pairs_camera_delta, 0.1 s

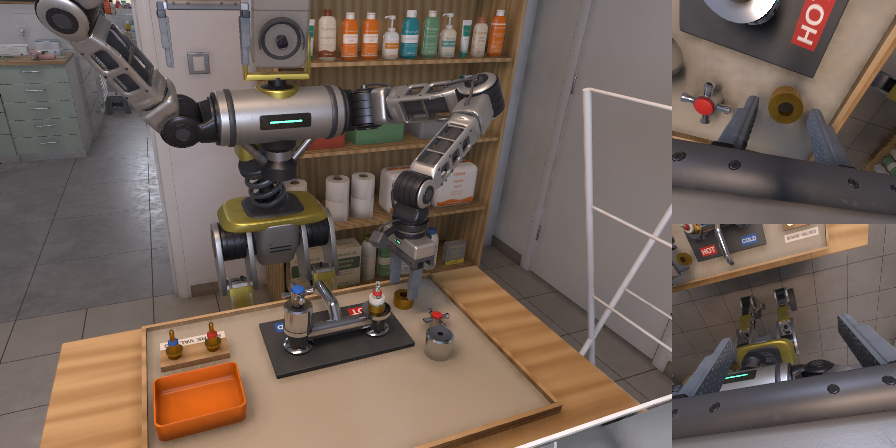R -211 -274 787, -2 90 44, -94 14 -32, 110. L 137 124 968, -2 90 44, -45 -41 80, 53. Base. Camera 1437, 2 -90 -44

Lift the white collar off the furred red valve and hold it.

R: position x=+0 y=+0 z=+0 | L: position x=-17 y=-26 z=-41 rotation rx=-0.1 ry=+2.2 rz=+1.1 grip=-3 | base forward=+0 left=+0 turn_left=+0.0
